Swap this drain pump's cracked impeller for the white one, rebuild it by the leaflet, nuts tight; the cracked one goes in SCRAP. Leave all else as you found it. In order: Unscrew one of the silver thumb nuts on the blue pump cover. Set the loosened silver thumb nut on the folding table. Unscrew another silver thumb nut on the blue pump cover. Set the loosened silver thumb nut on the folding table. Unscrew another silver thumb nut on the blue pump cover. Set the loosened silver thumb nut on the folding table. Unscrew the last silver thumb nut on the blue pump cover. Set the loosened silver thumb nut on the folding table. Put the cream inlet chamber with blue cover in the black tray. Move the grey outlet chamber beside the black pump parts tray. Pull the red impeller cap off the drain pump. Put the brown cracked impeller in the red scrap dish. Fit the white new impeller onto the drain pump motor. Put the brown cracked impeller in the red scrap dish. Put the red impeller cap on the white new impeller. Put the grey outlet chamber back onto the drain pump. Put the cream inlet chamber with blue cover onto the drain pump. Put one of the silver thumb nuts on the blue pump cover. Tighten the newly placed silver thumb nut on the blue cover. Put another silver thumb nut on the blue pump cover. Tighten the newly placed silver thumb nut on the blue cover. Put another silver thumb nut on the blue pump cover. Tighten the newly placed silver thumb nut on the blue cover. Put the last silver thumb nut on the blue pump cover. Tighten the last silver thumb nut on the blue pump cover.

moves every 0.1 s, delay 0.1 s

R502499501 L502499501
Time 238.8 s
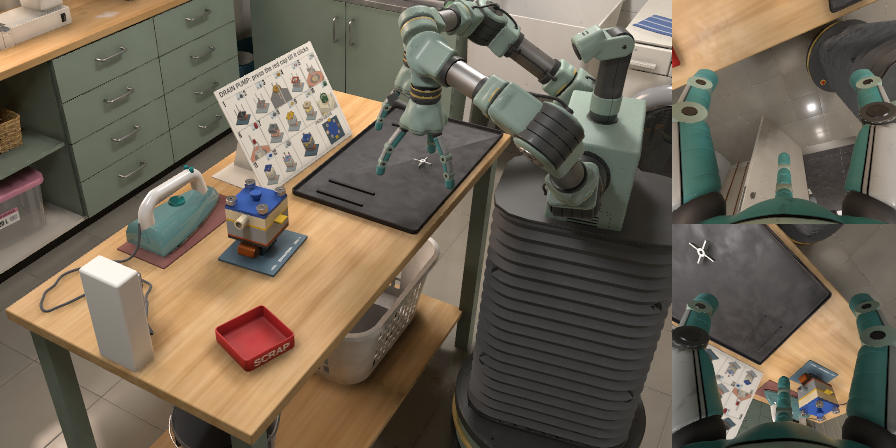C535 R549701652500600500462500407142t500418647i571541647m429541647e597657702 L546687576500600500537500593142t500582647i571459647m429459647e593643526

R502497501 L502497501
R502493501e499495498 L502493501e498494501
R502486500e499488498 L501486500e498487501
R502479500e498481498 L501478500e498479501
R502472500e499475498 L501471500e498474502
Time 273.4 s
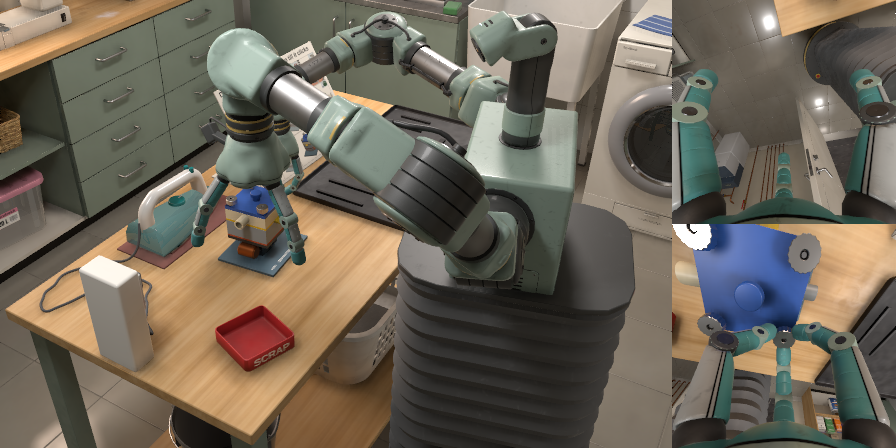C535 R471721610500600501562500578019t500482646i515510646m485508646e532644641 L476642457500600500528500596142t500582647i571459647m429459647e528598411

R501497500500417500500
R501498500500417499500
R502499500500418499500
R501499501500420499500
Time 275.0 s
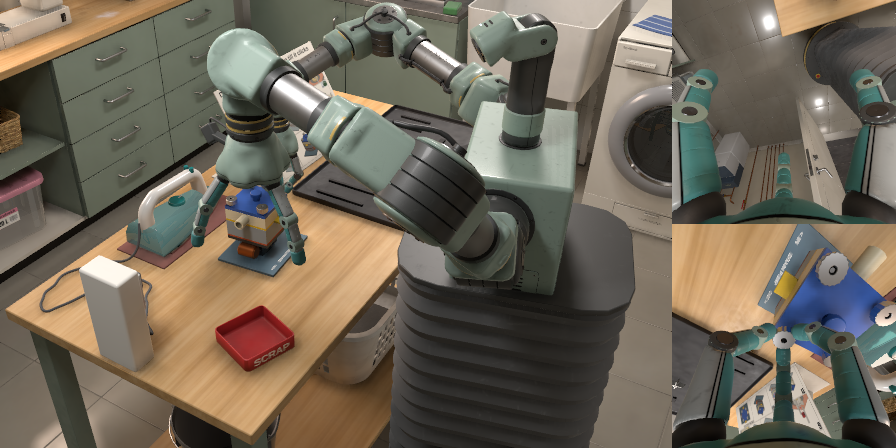C535 R471719610500600500409500541020t500481647i515509646m484508646e532639639 L476642457500600500528500596142t500582647i571459647m429459647e528598411

R508471498500515500500t500511495i490492494m511493494
R514476496500527500500i489491494m512493494
R522485495500542500500
R529492493500555500500i489491493m512493493
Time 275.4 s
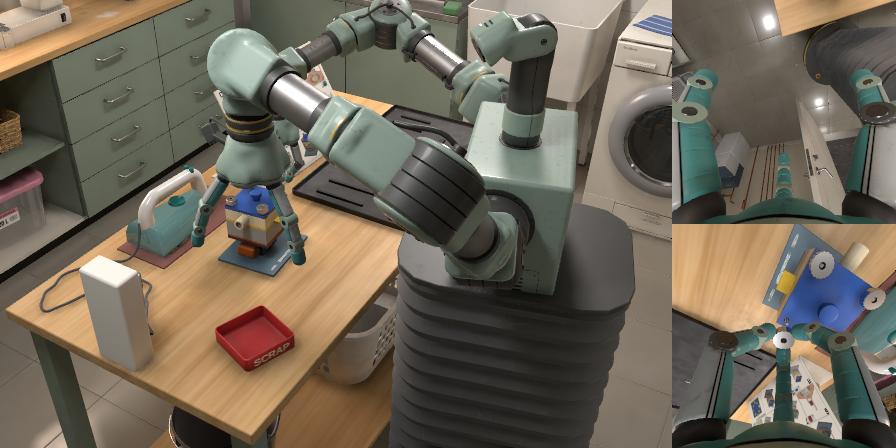C535 R473711610500600500414500552020t500481647i515509646m484508646e534634640 L476642457500600500528500596142t500582647i571459647m429459647e528598411

R533496492500566500500t500512494i488491493m512492493
R536498491500572500500t500513494i486491492m514491492
R537503490500574500500t500514493
R537509490500575500500
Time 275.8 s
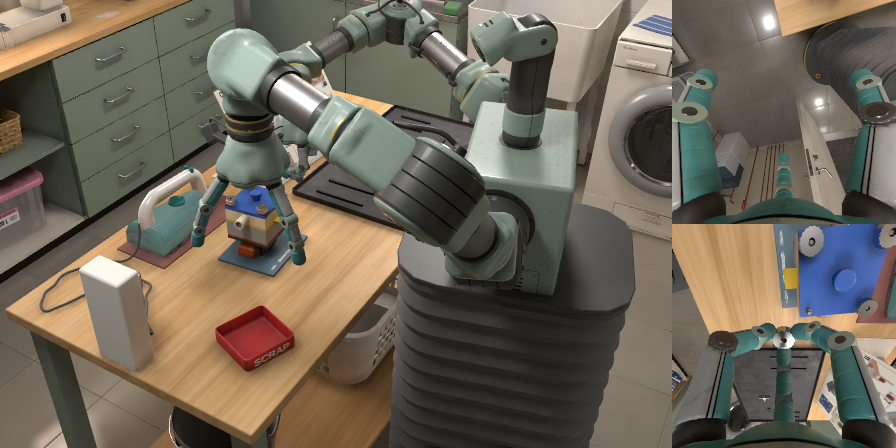C535 R481709608500600500461500592020t500481647i516509646m485508646e540633643 L476642457500600500528500596142t500582647i571459647m429459647e528598411

R537521490500574500500i486490492e512528517
R536531490500574500500
R536542490500573500500
R535549491500573500500
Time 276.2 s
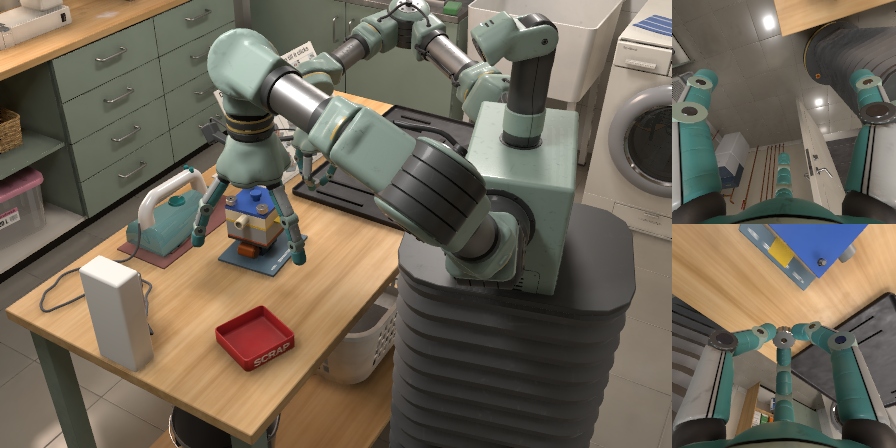C535 R492715604500600500537500593019t500482646i515509646m485508646e545639649 L476642457500600500528500596142t500582647i571459647m429459647e528598411

R535555491500571500500
R534557491500569501500
R530559492500561501500
R525559493500550501500
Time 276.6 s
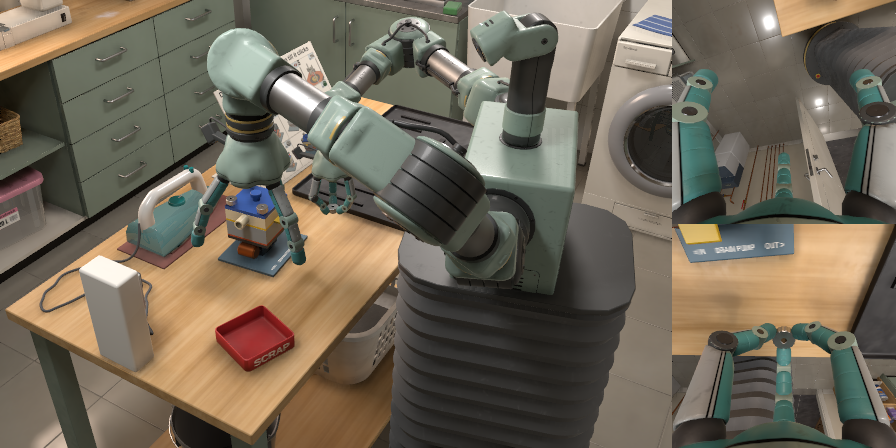C535 R503731602501600500591499542019t500482646i515509646m485508646e547653653 L476642457500600500528500596142t500582647i571459647m429459647e528598411

R517556495500534500500
R511551497500520500500
R506541498
R503530499t500511495i488490493m512492494
